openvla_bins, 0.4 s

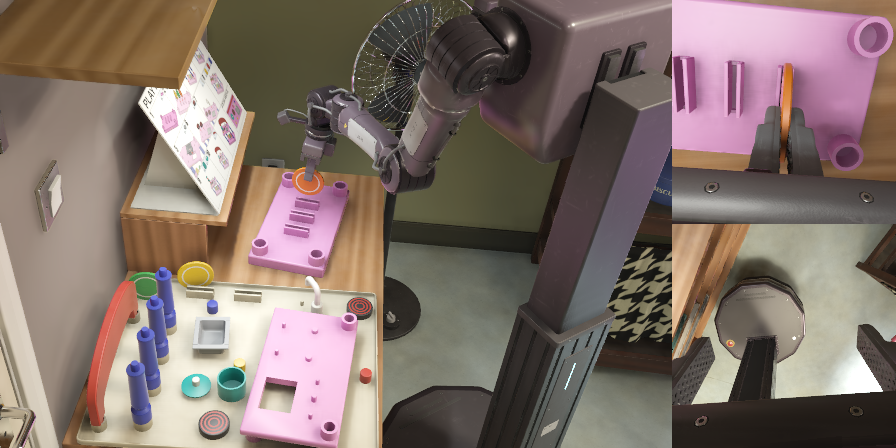R 350 -404 1761, -7 77 63, 85 -29 44, 110. L -65 -120 1889, -19 74 64, 20 -61 77, 5. Base. Camera 1995, 7 -77 -63

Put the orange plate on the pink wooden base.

128 128 128 128 128 128 255 128 143 139 128 128 128 0 128 128 128
